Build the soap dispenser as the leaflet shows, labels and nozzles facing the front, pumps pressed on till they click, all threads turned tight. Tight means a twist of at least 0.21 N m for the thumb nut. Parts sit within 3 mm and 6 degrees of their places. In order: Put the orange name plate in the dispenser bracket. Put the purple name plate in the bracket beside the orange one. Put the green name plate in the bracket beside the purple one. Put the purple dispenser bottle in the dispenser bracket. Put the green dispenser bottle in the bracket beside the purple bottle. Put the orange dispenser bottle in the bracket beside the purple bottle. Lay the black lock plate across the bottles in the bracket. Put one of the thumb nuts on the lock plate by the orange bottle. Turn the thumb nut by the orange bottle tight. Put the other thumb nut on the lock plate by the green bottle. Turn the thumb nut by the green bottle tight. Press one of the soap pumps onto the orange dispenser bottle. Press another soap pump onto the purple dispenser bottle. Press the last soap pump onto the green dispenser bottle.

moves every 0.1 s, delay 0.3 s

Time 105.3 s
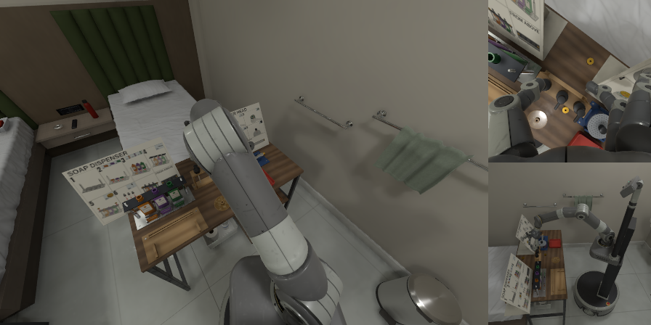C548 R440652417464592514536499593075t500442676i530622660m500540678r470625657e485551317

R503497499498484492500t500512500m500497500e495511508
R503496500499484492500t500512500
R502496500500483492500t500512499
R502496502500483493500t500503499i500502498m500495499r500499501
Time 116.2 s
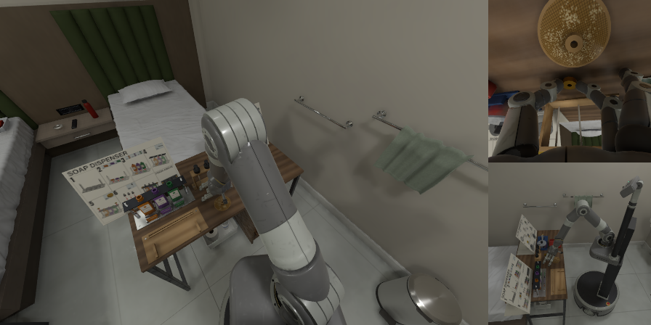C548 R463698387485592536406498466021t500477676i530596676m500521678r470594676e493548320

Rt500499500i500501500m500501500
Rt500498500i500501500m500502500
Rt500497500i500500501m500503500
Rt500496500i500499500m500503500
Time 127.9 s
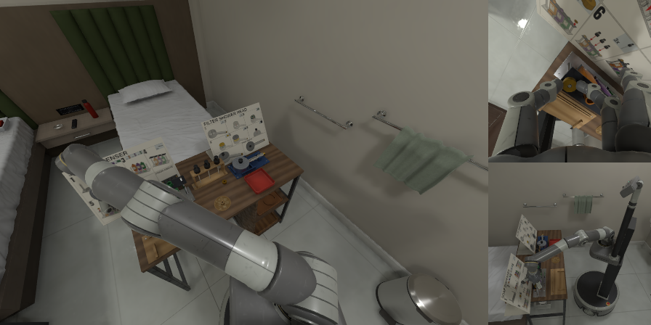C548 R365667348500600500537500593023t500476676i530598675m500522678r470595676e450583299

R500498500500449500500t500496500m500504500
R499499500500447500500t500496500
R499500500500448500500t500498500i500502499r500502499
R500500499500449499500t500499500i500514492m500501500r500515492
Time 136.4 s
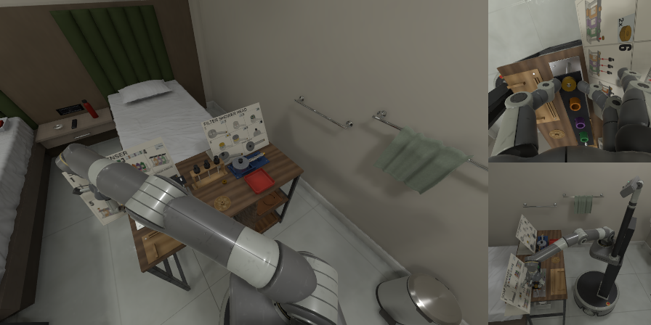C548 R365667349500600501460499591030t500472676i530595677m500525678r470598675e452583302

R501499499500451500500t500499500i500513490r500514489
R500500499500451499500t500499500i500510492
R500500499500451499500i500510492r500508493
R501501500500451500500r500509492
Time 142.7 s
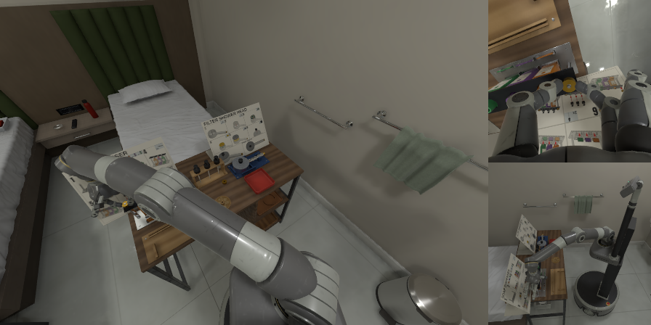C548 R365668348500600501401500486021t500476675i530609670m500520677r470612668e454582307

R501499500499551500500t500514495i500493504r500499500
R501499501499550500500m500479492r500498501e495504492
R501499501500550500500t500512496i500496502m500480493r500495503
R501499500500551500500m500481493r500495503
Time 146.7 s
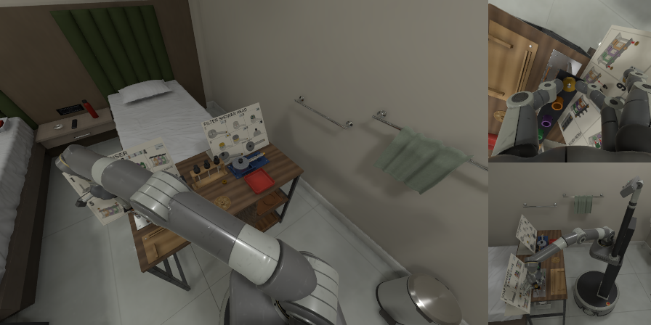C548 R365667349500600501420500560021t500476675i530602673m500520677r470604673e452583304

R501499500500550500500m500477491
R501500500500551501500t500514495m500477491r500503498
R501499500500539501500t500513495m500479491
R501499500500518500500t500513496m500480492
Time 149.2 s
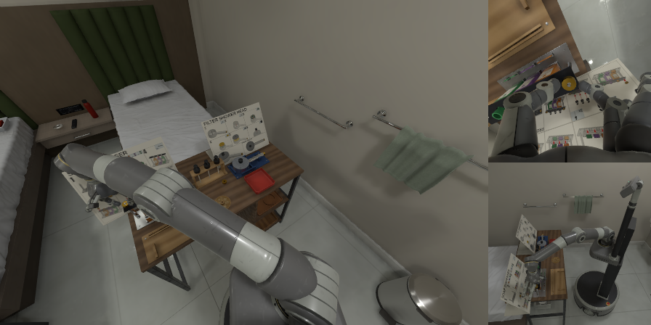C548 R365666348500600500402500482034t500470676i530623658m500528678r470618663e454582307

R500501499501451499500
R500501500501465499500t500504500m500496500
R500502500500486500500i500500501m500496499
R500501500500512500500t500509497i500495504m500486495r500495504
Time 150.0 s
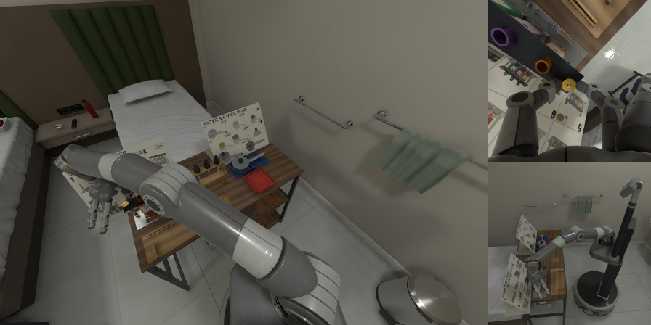C548 R365667348500600501462501407023t500475675i530624657m500521677r470624658e455582310

R500499500499550500500t500512496i500494504m500482494r500492506
R500499500499550501500i500493504m500483494r500492505
R500499500500550501500t500511496i500495503r500492505
R500499500500550501500t500510497i500495503m500485495r500492505
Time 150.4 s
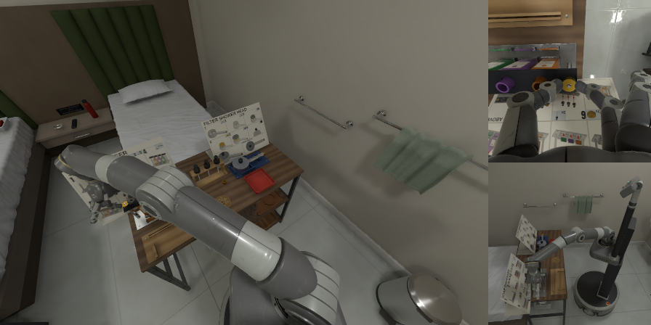C548 R365667348500600501409501458021t500476675i530612667m500520677r470614665e454583307

R501500500500550500500i500494503m500486495r500492505
R501499500500550500500t500509497i500495502m500487495e495500491
R500500500500550500500t500508497i500497502m500487495r500497501
R501500500500550501500t500507498i500496502m500488496r500499500
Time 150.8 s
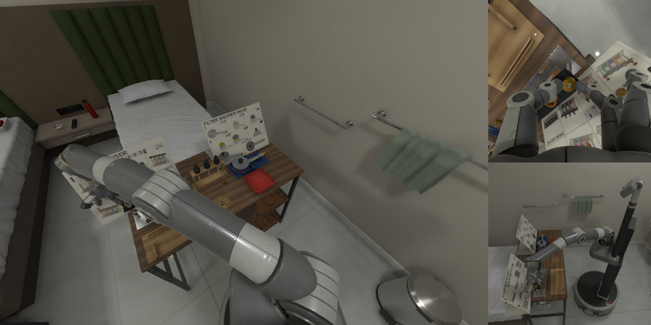C548 R365667348500600500406500534021t500476675i530605672m500520677r470605672e453583306

R501499501500550501500r500499500
R501499500500550500500i500498500r500497501
R500500499500551500500i500499500
R498500500500548501500t500507498i500499500m500490497
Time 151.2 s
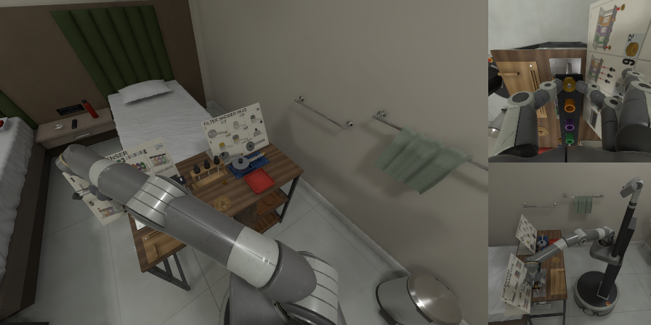C548 R365667348500600500456500590022t500476675i530600674m500521678r470599675e451583302

R500500500500531501500t500502500i500499501m500496499r500501500
R501499500500510500500t500498500i500500501m500501500r500502499
R500498500501483499500t500497500m500502500r500502499
R500499500501460500500t500496500m500503500
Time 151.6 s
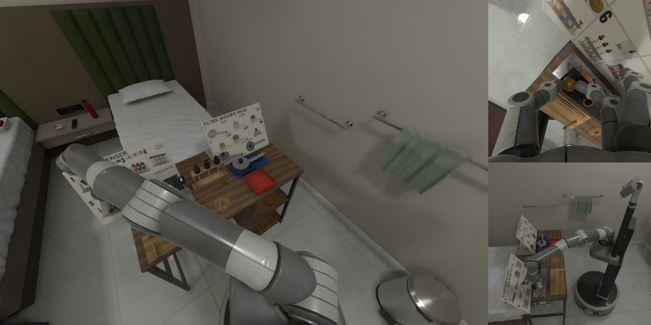C548 R365667349500600500530500595022t500476675i530597675m500521678r470596676e450583300

R500498500500451500500t500496500m500503500
R500498500500449500500t500501500i500513492m500498500r500514492
R500500500500449499500t500505500i500528481m500495500r500526482
R500501499500449499500t500505500
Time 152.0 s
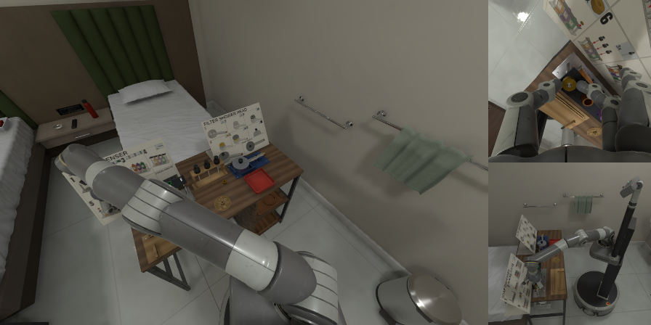C548 R365667349500600501511499599027t500473676i530597676m500523678r470598675e451583300

R500502500500463500500t500505500m500495500
R500503500500483500500t500501500m500498499
R500503500t500508497i500500499m500486495r500499502
R500503500500501500500t500516494i500496503m500474489r500496504
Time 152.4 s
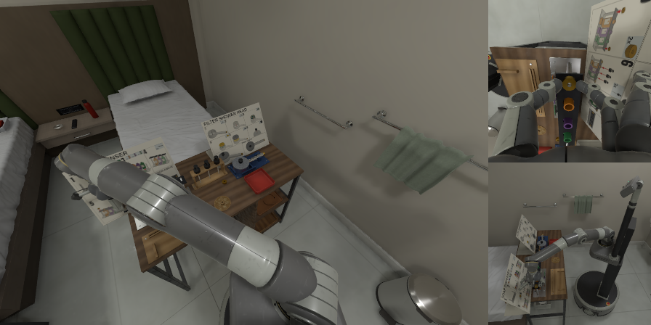C548 R365667349500600501437499578024t500475676i530620661m500522678r470619661e452583303

R501502500500510500500t500521492i500493506m500467485r500492506
R501502500500523500500t500520492i500493505m500468485r500492506
R501502500499532500500t500520492i500495504r500492506
R500502500499535500500i500495503r500492505
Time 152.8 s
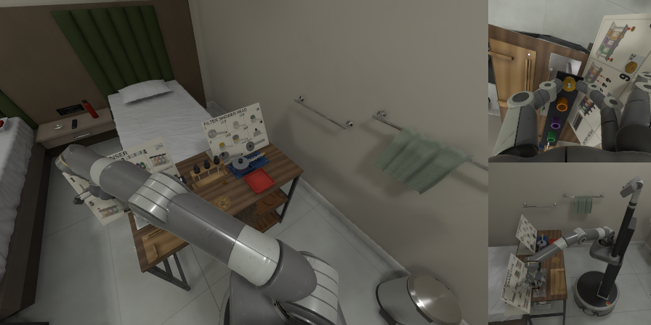C548 R365667349500600501426499567022t500476675i530619662m500521678r470623659e452583304

R501502500500537500500i500494504r500492505
R501503500500537500500r500492505
R501503500500536500500i500494503r500492505
R501504500500535500500r500492505
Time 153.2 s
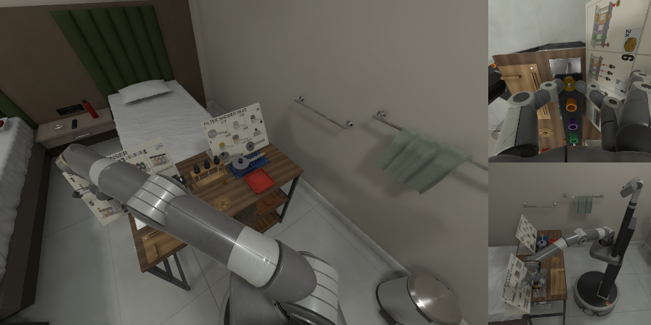C548 R365667349500600500460500591020t500477675i530611668m500520678r470612666e451583303

R501504500500533500500t500518493i500496502r500492504
R503505500500530500500t500512496i500495502m500474489r500493503
R502507498499521499500i500496502m500484493r500498501
R501508497499510499500i500498501m500483493r500502500
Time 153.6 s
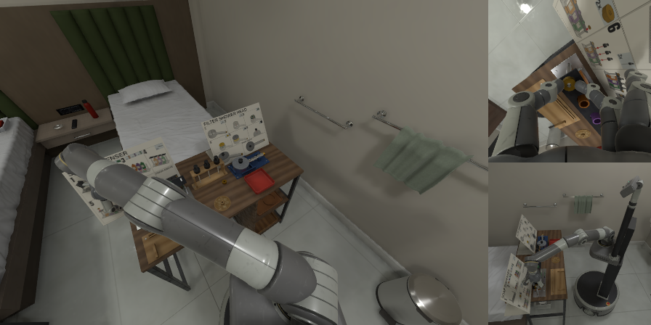C548 R365666349499600501510499599017t500479674i530603672m500520678r470603672e451583301

hold
Rt500509497m500481492r500501499
R499500500500500500500
Rt500510496i500499500m500479490r500499500
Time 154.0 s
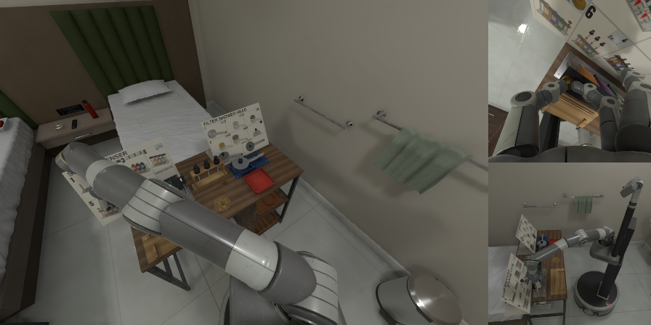C548 R365666349499600501539500592006t500484673i530599674m500513675r470599674e450583300

Rt500512495i500498501m500478489r500499501
R499501499
Rt500513494i500498501m500477488r500497501
R500500500500500500500
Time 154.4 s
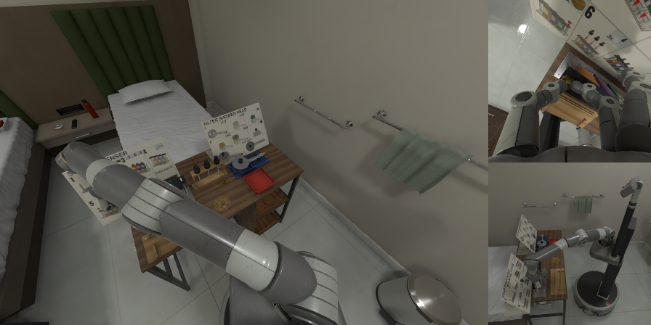C548 R365665350499600501539500592005t500483673i530599674m500512675r470599674e451582300

Ri500497501r500497501
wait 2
Rt500512495i500501500m500478489r500501500
Rt500505498i500510495m500488494r500510495
Rt500494501i500520489m500505500r500517491
Rt500488503i500524485m500515503r500522487
Rt500486503i500520485m500517503r500519487
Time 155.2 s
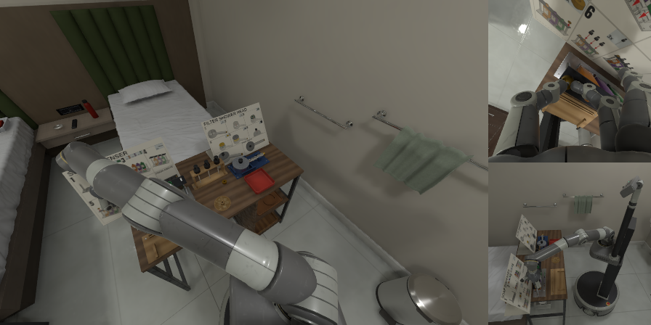C548 R365665350499600501539500592005t500483673i530596676m500512675r470596676e451583300

Rt500486503i500511491m500512502r500513490
Rr500507494
Rt500498500
Rt500501500i500501499
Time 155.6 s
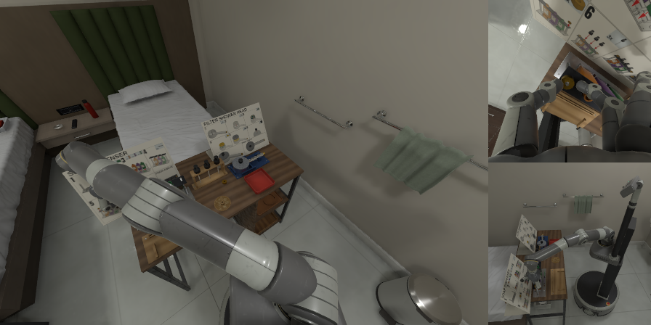C548 R365665350499600501539500592028t500474675i530621660m500525678r470620661e451582300

Rr500501499
Rt500502500
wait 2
R500503498500501500500t500499500
R500506497500499499500
R500504498500480499500
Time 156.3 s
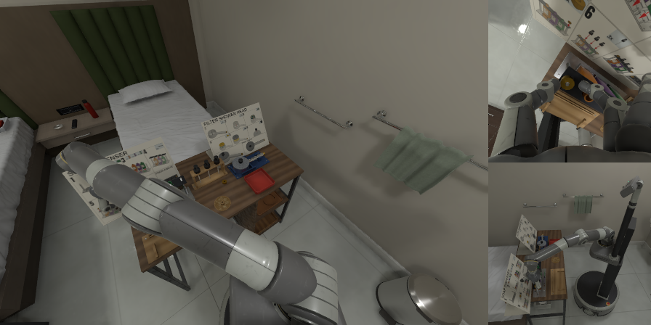C548 R365665350499600501539500592033t500471676i530625657m500527678r470623658e451583300

R500500499500460500500
R500498500500451500500r500502498
R500499500500449500500t500503500m500498500
R500501500500449499500t500505500m500496500
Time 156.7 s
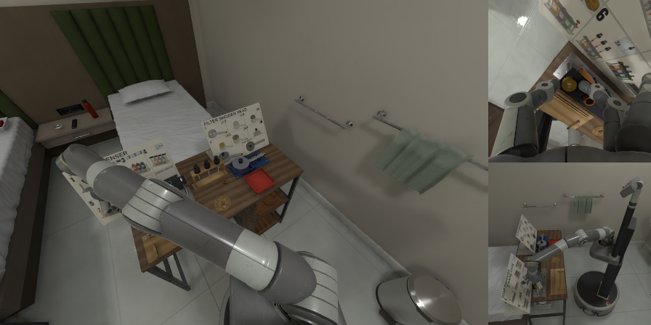C548 R365667349500600501519499598034t500470676i530625657m500527678r470623658e451583300

R500501500500450499500t500505500r500502498
R500502500500464500500t500505500m500496500r500502498
R500504500500485500500t500501500m500496500
R501503501m500496501
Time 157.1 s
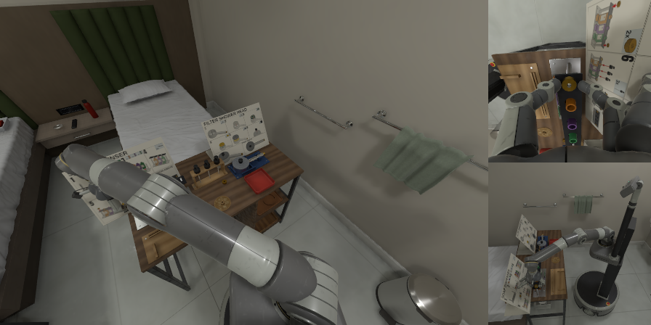C548 R365667349500600501444500583029t500473676i530625657m500525678r470623659e452583303

R501503501500502500500t500506498i500499501m500494498r500502498
R501503501500511500500t500514495i500493506m500482493r500499501
R501502501500524500500t500521492m500472487r500495504
R501502501500533500500t500521492i500493506m500470486r500492506
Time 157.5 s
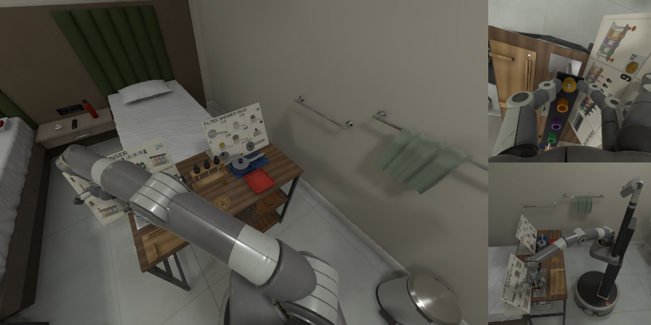C548 R365668348500600500427500568025t500474676i530625657m500522679r470622659e452583304

R501502501500536500500t500521492i500492506m500470486r500491507
R500501500500536501500i500492506r500492506
R499501500501536501500i500492506m500472487r500492505
R500501500500536500500i500492505
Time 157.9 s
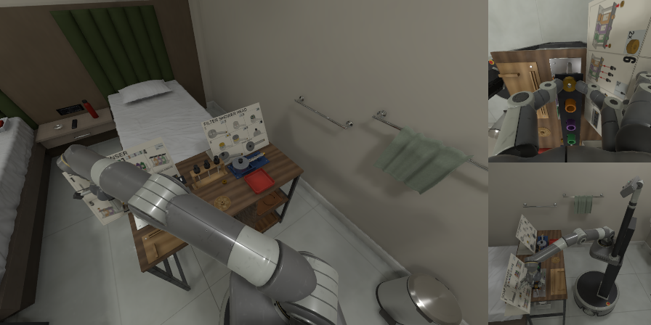C548 R365668349500600500456500590021t500476675i530618663m500520677r470616665e452583304

R500502500500535500500i500492505r500496503
R499501501500532500500r500493504
R497501501501529501500i500494503r500494503
R496501502501520501500i500495503r500499500
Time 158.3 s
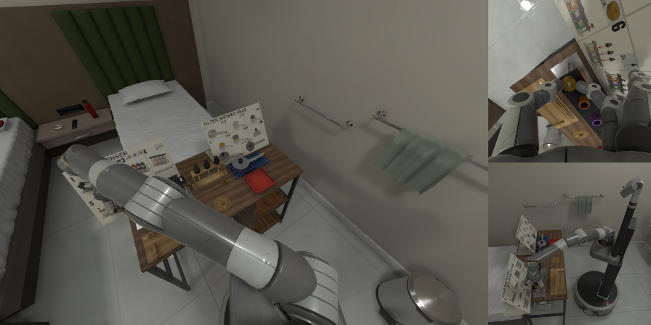C547 R366668349500600500507500600021t500476675i530608670m500521677r470607671e451583302

Ri500495502r500498500
Ri500496502r500496502
R499501501500501500500
Ri500496501r500494502
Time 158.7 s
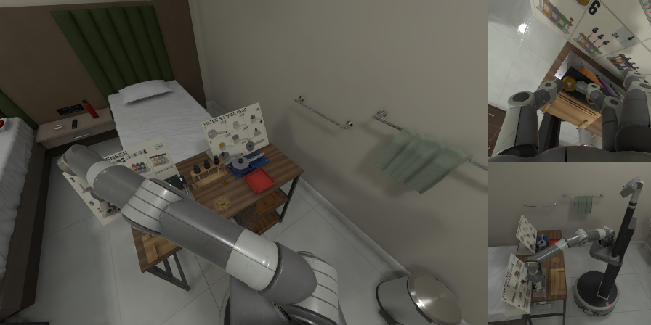C547 R365668349500600500540500592020t500477675i530601674m500520677r470602673e450583300

R500500500500500500500
hold
hold
hold
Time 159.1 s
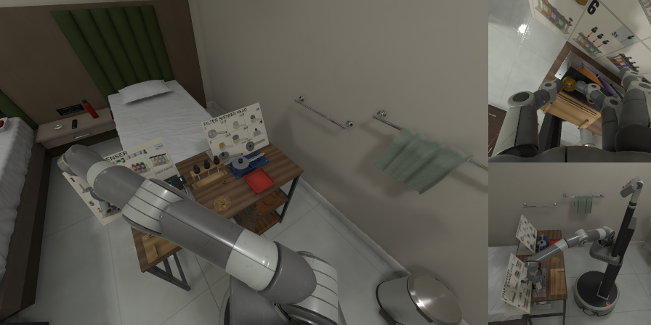C548 R365668348500600500541500591020t500477675i530596676m500520677r470595676e450583300

hold
R500500500500500500500
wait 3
Rt500512496m500482494
Rt500502499m500497499
Rt500499500m500501500
Rt500497500m500502500
Rt500497500m500502500
hold
Ri500504498m500501500r500504498
Rm500501500
hold
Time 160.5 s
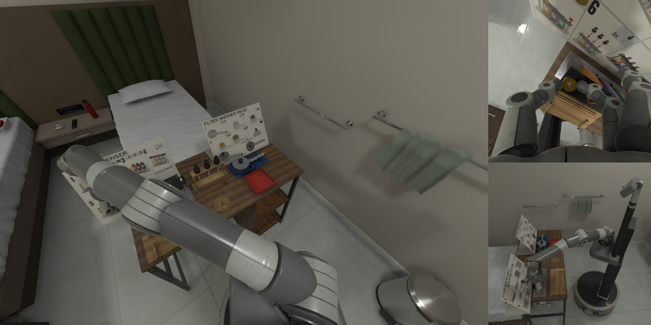C548 R366668348500600500540500592027t500473675i530594676m500524677r470594676e451583300

hold
R500490500501501500500
R498481500501501501500
R491477494502500504500t500499500i500511494m500501500r500511495
R484480487503498506500i500518490m500502500r500514492
R473484478504497510500i500516490m500502501r500519488
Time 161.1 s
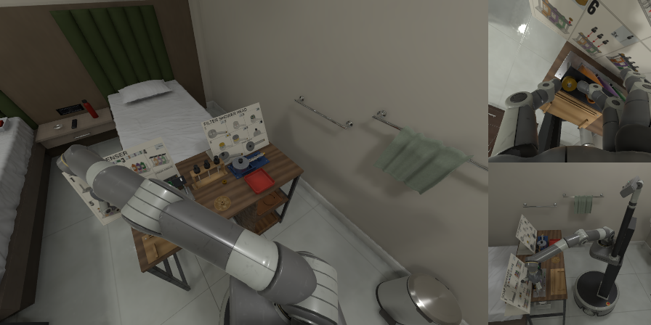C548 R366667348500600501541499591028t500473675i530598674m500524677r470598674e451582299

R466489472505497513500i500513491m500502501r500517488
R463494470506496515500i500510492r500513491
R461498471506495516500t500499500
R461500472506496517500i500505496r500503498
